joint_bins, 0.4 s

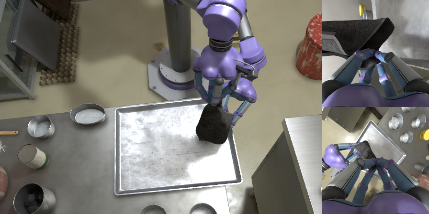R joints 65 -20 45 20 -118 156, 822 -61 324, 30 -12 -95, -25 -97 4, 1, tips 0 -8 179, 9 2 181, 0 13 180, -13 8 178. L joints 28 -10 58 58 -42 -2, 831 -3 111, 73 -57 -38, -66 -46 -59, 0, tips 0 10 181, 13 3 181, -1 -10 184, -9 0 183. Camera 1230 -235 1094, -48 1 -88, 20 97 -10

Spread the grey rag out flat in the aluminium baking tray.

97 138 181 130 139 54 0 128 128 128 128 128 128 128 128 128 128 128 128 138 129 133 125 104 136 0 128 128 128 128 128 128 128 128 128 128 128 128
